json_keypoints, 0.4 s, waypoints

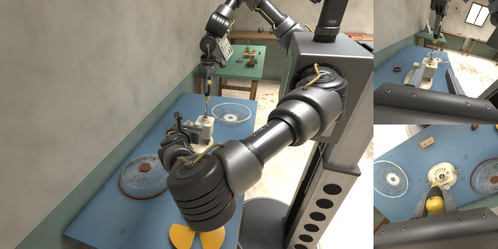R 458 -95 330, 0 1 -100, 18 98 1, 33. L 440 139 271, 0 -98 -18, -100 0 0, 50. Base. Camera 206 800 728, 32 -78 -55, -93 -36 -3
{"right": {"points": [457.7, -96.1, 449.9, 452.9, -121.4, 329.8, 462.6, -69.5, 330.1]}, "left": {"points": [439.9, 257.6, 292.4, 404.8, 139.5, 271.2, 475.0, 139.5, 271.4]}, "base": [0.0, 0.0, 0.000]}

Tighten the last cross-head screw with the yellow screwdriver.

{"right": {"points": [457.9, -96.2, 445.8, 443.5, -109.9, 325.8, 471.2, -81.4, 325.8]}, "left": {"points": [439.7, 257.8, 292.3, 404.6, 139.7, 271.2, 474.9, 139.7, 271.4]}, "base": [0.1, 0.0, 0.000]}
